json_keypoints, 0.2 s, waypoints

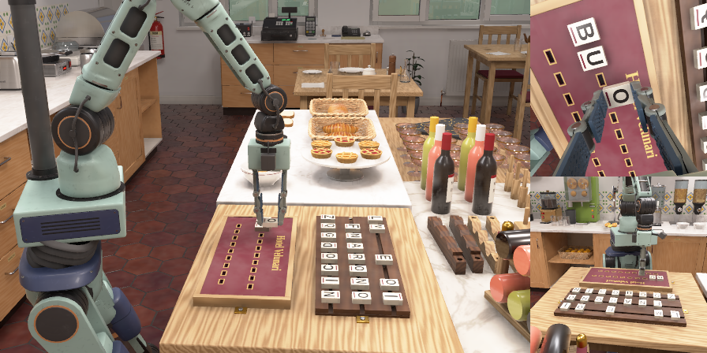R 434 -31 72, 0 -1 -100, 95 -30 0, 35. Base. Camera 131 -1329 629, 21 92 -33, 97 -22 -1
{"arm": {"points": [433.9, -29.9, 191.7, 407.8, -22.3, 71.6, 459.9, -39.0, 71.7]}, "base": [0.0, 0.0, 0.000]}

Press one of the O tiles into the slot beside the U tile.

{"arm": {"points": [420.2, -13.9, 178.7, 397.6, -7.1, 58.8, 441.4, -21.0, 58.6]}, "base": [0.0, -0.1, 0.000]}
